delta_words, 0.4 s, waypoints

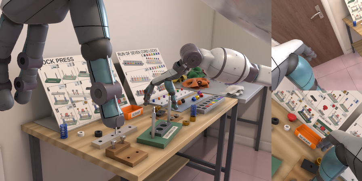R 118 329 1072, 0 100 0, -89 0 46, 119, tips 22 -13 152, 34 128 154, 9 128 155. L -86 81 269, 0 100 0, 88 0 -47, 119, tips 22 14 152, 30 -130 154, 6 -130 154. Base. Camera 387, 0 24 97, 100 -2 0

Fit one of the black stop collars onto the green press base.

R left 8 up 5 near 6 ccw 2 close 21t500513502i501488501m500486499 B500500500
